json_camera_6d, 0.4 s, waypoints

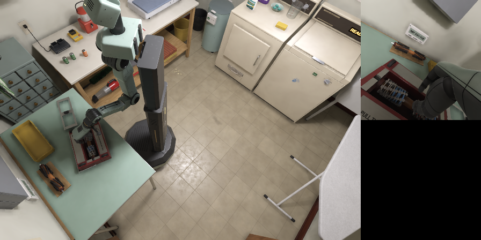R -638 139 1291, -11 47 88, -89 35 -29, 14, tips 20 33 149, 20 80 151, 8 53 89, -13 49 79. Base. Camera 1359, 6 -45 -89
{"arm": {"position": [-0.638, 0.139, 1.291], "rotation": [0.439, 0.814, -0.380, -0.892, 0.346, -0.291], "gripper": 0.014, "thumb": [0.020, 0.033, 0.149], "index": [0.020, 0.080, 0.151], "middle": [0.008, 0.053, 0.089], "ring": [-0.013, 0.049, 0.079]}, "base": [0.000, 0.000, 0.000]}

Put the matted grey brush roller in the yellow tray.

{"arm": {"position": [-0.642, 0.164, 1.340], "rotation": [0.439, 0.814, -0.381, -0.892, 0.343, -0.295], "gripper": 0.014, "thumb": [0.019, 0.033, 0.149], "index": [0.020, 0.080, 0.151], "middle": [0.008, 0.053, 0.089], "ring": [-0.013, 0.049, 0.079]}, "base": [0.000, 0.000, -0.001]}
